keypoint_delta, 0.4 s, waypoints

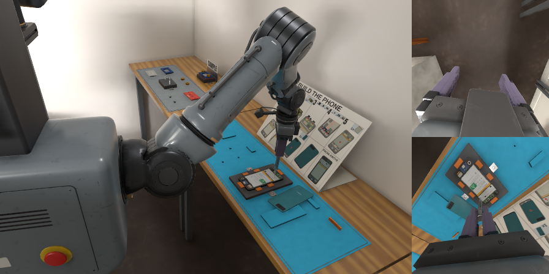R 273 601 840, 0 100 0, 14 0 99, 14. L -365 800 838, 0 100 0, 98 0 19, 94. Base. Camera 1572, 2 55 84, 100 -3 0

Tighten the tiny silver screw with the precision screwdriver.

R500500500504500509496500491 L500500500 B500500500
